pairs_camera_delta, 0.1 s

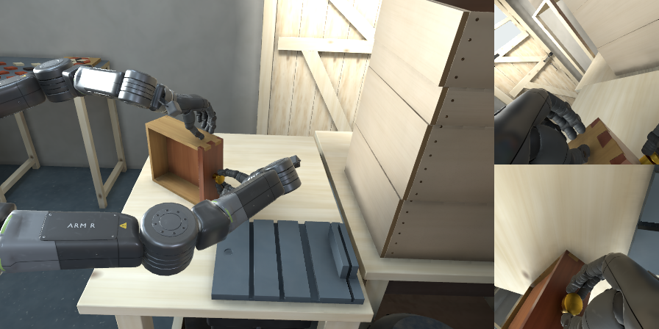R -68 41 954, -78 -35 51, -3 84 53, 24, tips 15 27 125, 25 66 126, 6 67 125, -10 41 58, -22 40 52. L -112 -87 931, 22 69 69, -72 60 -36, 14, tips 15 -33 124, 21 -62 125, 4 -61 125, -13 -62 122, -28 -64 109. Base. Camera 642, 4 -85 -53

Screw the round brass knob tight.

R: position x=+0 y=+1 z=+0 rotation rx=+19.0 ry=+8.5 rz=-12.3 grip=+3 thumb thumb_x=+0 thumb_y=-2 thumb_z=+0 index index_x=+0 index_y=+2 index_z=-1 middle middle_x=+0 middle_y=+1 middle_z=+0 ring ring_x=+0 ring_y=+0 ring_z=+0 little little_x=+0 little_y=+0 little_z=+0 | L: position x=+0 y=+4 z=+2 rotation rx=+0.1 ry=+0.0 rz=+0.2 grip=+5 thumb thumb_x=+0 thumb_y=+4 thumb_z=+1 index index_x=+0 index_y=+0 index_z=+0 middle middle_x=+0 middle_y=+0 middle_z=+0 ring ring_x=+0 ring_y=+0 ring_z=+0 | base forward=+0 left=+0 turn_left=+0.0
